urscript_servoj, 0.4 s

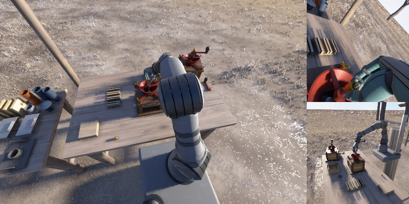R joints -41 20 -48 105 61 42 -71, 531 69 1022, 1 6 -100, 87 50 4, 12, tips 13 25 105, 17 51 106, 4 48 105. Torso joints 562. Base. Head -11 54. Camera 11 144 1525, 57 -12 -81, -20 -98 0
servoj([-0.7152, 0.3485, -0.8457, 1.8399, 1.0602, 0.7336, -1.2427])
rq_move(218)
set_thumb([0.013, 0.025, 0.105])
set_index([0.017, 0.051, 0.106])
set_middle([0.004, 0.048, 0.105])
set_torso([0.562])
set_base([0.000, 0.000, 0.0000])
set_head([-0.2002, 0.9481])

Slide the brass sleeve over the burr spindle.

servoj([-0.6729, 0.3885, -0.8007, 1.8640, 1.1354, 0.7104, -1.3176])
rq_move(255)
set_thumb([0.014, 0.037, 0.102])
set_index([0.017, 0.040, 0.102])
set_middle([0.004, 0.047, 0.105])
set_head([-0.2001, 0.9451])
